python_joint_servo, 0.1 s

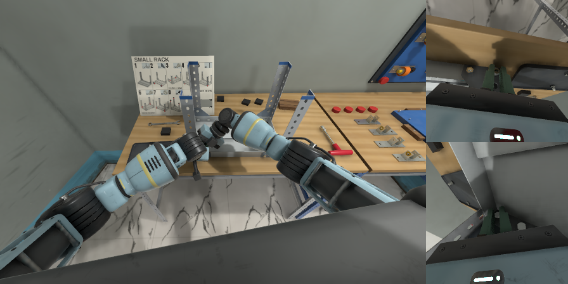R joints 75 9 -61 41 99 -71 -161, 579 -14 23, -12 71 -70, -12 -71 -70, 12. L joints 68 8 -70 83 26 -85 54, 541 -2 24, 45 0 -89, 17 98 9, 12. Torso joints 478. Base. Head -10 49. Camera 140 -13 577, 65 -11 -75, -17 -99 0
right.servo_j([1.306, 0.157, -1.063, 0.722, 1.728, -1.232, -2.808])
right.gripper.move(0.012)
left.servo_j([1.182, 0.133, -1.226, 1.440, 0.448, -1.483, 0.950])
left.gripper.move(0.012)
torso.move(0.478)
base.move(0.000, 0.000, 0.000)
head.move(-0.172, 0.850)

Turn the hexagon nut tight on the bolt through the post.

right.servo_j([1.305, 0.156, -1.062, 0.724, 1.729, -1.230, -2.804])
right.gripper.move(0.000)
left.servo_j([1.268, -0.035, -1.407, 1.237, 0.338, -1.681, 0.926])
left.gripper.move(0.000)
head.move(-0.175, 0.850)
